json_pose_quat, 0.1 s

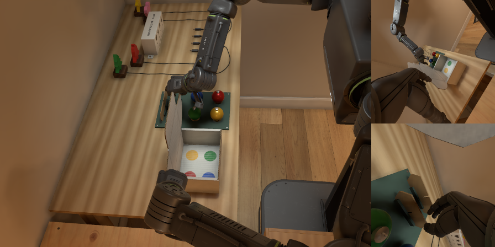R 567 -203 68, 6 -50 -86, 100 1 6, 17, tips 13 24 105, 20 53 106, 5 55 105, -8 33 55, -18 33 50. L 491 300 259, 33 -6 -94, 16 99 0, 61, tips 13 11 103, 13 -89 104, 5 -37 63, -9 -34 56, -18 -33 50. Base. Camera 344 646 983, 15 -61 -78, -99 -12 -10
{"right": {"position": [0.567, -0.203, 0.068], "rotation": [0.206, 0.684, 0.681, -0.163], "gripper": 0.017, "thumb": [0.013, 0.024, 0.105], "index": [0.020, 0.053, 0.106], "middle": [0.005, 0.055, 0.105], "ring": [-0.008, 0.033, 0.055], "little": [-0.018, 0.033, 0.050]}, "left": {"position": [0.491, 0.300, 0.259], "rotation": [0.171, 0.080, 0.982, -0.016], "gripper": 0.061, "thumb": [0.013, 0.011, 0.103], "index": [0.013, -0.089, 0.104], "middle": [0.005, -0.037, 0.063], "ring": [-0.009, -0.034, 0.056], "little": [-0.018, -0.033, 0.050]}, "base": [0.000, 0.000, 0.000]}

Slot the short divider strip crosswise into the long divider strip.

{"right": {"position": [0.567, -0.203, 0.052], "rotation": [0.202, 0.684, 0.682, -0.162], "gripper": 0.008, "thumb": [0.013, 0.029, 0.105], "index": [0.020, 0.047, 0.106], "middle": [0.005, 0.049, 0.105], "ring": [-0.009, 0.034, 0.056]}, "left": {"rotation": [0.171, 0.080, 0.982, -0.015], "gripper": 0.060, "thumb": [0.013, 0.010, 0.103], "middle": [0.005, -0.037, 0.062], "ring": [-0.008, -0.033, 0.056], "little": [-0.017, -0.033, 0.050]}}
